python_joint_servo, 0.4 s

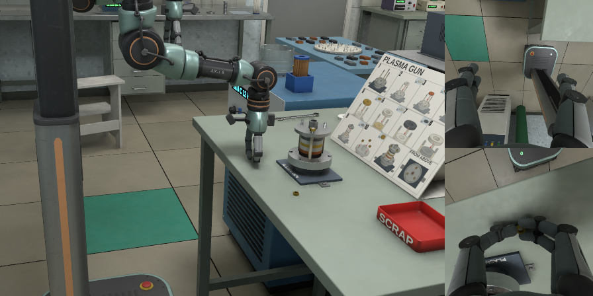R joints -3 -5 83 -5 -80 -77, 391 -205 5, 0 0 -100, 21 98 0, 0, tips 0 -10 129, 12 7 131, -12 7 130. L joints -23 31 138 30 -110 114, 276 291 224, 0 0 -100, 0 -100 0, 126, tips 0 75 145, 12 -74 147, -12 -74 147. Torso joints 945. Base. Camera -104 -1403 554, 30 88 -37, 95 -30 4
right.servo_j([-0.046, -0.083, 1.443, -0.084, -1.400, -1.350])
right.gripper.move(0.000)
right.move_thumb(0.000, -0.010, 0.129)
right.move_index(0.012, 0.007, 0.131)
right.move_middle(-0.012, 0.007, 0.130)
left.servo_j([-0.404, 0.534, 2.417, 0.522, -1.912, 1.986])
left.gripper.move(0.126)
left.move_thumb(0.000, 0.075, 0.145)
left.move_index(0.012, -0.074, 0.147)
left.move_middle(-0.012, -0.074, 0.147)
torso.move(0.945)
base.move(0.000, 0.000, 0.000)

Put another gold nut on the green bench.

right.servo_j([-0.044, -0.083, 1.424, -0.083, -1.380, -1.349])
right.move_thumb(0.000, -0.005, 0.126)
right.move_index(0.012, 0.002, 0.128)
right.move_middle(-0.012, 0.002, 0.128)
